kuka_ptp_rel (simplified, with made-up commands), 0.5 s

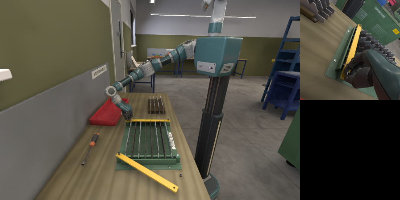R joints 60 30 -76 42 99 -95 -138, 535 -239 60, 2 0 -100, -82 57 -2, 0, tips 15 40 125, 25 54 125, 6 53 124, -10 42 56, -22 42 51. Torso joints 879. Base. Camera 843 574 553, -48 -79 -38, -86 51 2

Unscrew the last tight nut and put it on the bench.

PTP_REL {A1 2.85, A2 -4.68, A3 -7.49, A4 -0.23, A5 -9.58, A6 -5.89, A7 -22.78}
